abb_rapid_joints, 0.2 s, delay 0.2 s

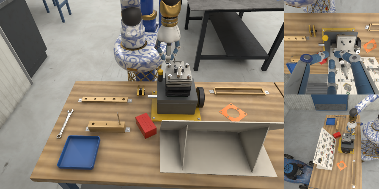R joints -22 8 20 112 -3 60 -28, 352 248 998, 1 1 -100, 31 95 1, 18, tips 0 -17 146, 15 8 146, -15 9 146. Torso joints 488. Base. Camera 1024 341 1450, -68 -22 -70, -26 96 -4
MoveAbsJ [-21.9,8.2,20.0,111.8,-3.2,60.1,-28.4], vmax, fine, tool0;
g_MoveTo 18.1;
Set_thumb [0.0,-17.4,146.0];
Set_index [14.7,8.1,146.3];
Set_middle [-14.6,8.6,146.2];
Set_torso [488.2];
Set_base [0.0,0.0,0.0];

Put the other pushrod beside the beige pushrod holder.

MoveAbsJ [-25.8,6.9,22.7,113.2,-2.6,60.2,-22.1], vmax, fine, tool0;
g_MoveTo 18.3;
Set_thumb [0.0,-17.5,146.1];
Set_index [14.9,8.1,146.3];
Set_middle [-14.7,8.7,146.1];
Set_base [0.2,0.0,0.0];
